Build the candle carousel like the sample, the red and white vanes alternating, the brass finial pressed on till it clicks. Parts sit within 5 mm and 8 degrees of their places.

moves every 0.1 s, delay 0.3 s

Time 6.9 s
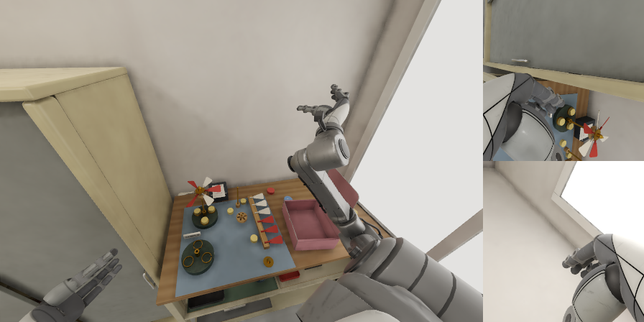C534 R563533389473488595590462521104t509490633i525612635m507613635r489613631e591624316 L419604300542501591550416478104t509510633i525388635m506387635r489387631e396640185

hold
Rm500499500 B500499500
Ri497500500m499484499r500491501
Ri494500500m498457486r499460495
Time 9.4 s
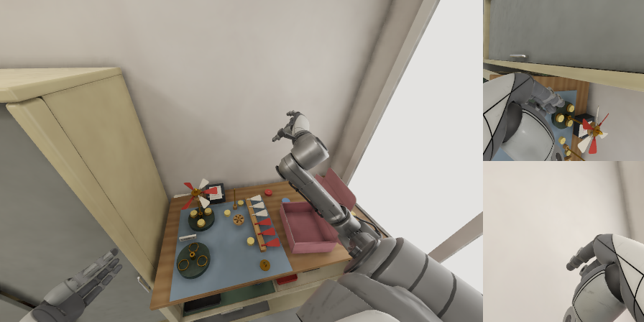C534 R538566405463551578548439563073t509490633i517612634m507547580r489543571e594623319 L420604300542501591550416478104t509510633i525388635m506387635r489387631e399641188

R466578475482463466500e501496504
R472570470484463470500e501496504
R478560469487465476500e501496503
R485549470489469482500e501497503
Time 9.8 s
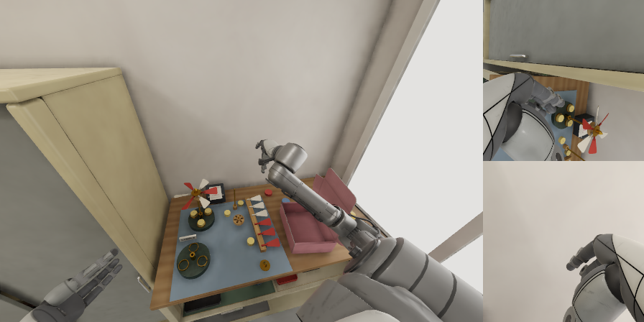C534 R519604402480589541481456588073t509490633i517612634m507547580r489543571e595622320 L420604300542501591550416478104t509510633i525388635m506387635r489387631e399641187

R490538473491474487500e500498502
R493527479494481491500e500498502
R496516486496488495500e499498502
R498507493498494498500
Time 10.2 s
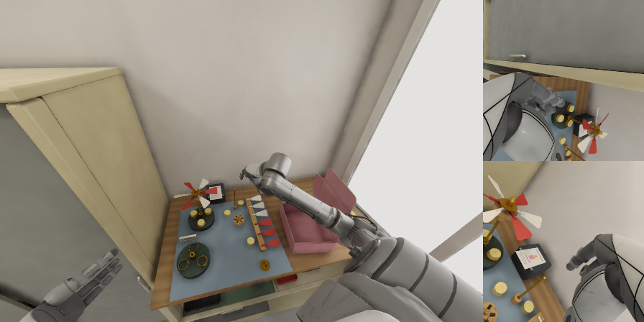C534 R510631389501599517429489570073t509490633i517612634m507547580r489543571e595621320 L420604300542501591550416478104t509510633i525388635m506387635r489387631e399641187

hold
hold
hold
hold
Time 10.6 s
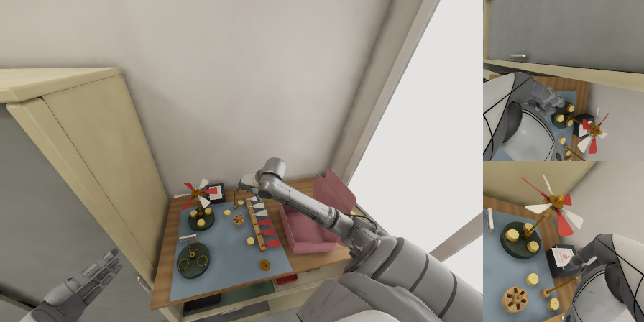C534 R509640383508599512416500555073t509490633i517612634m507547580r489543571e596620320 L420604300542501591550416478104t509510633i525388635m506387635r489387631e399641187

hold
R500498498
R500497497
R500498498
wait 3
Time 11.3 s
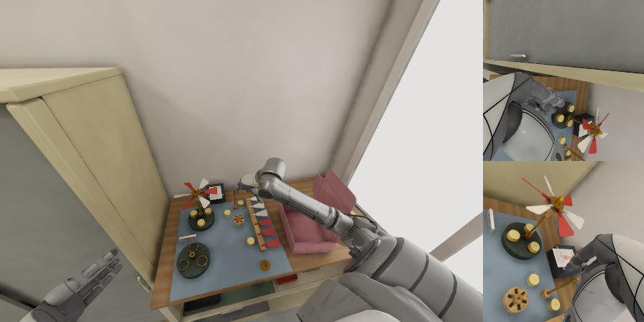C534 R508639383507599512416500555073t509490633i517612634m507547580r489543571e596620320 L420604300542501591550416478104t509510633i525388635m506387635r489387631e399641187

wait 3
R499498504t501505501i500491502
R497500511502498499500t501508501i499488502
R494511519505494498500t502511500i500486501
R490523523507490498500t502510500i500489500
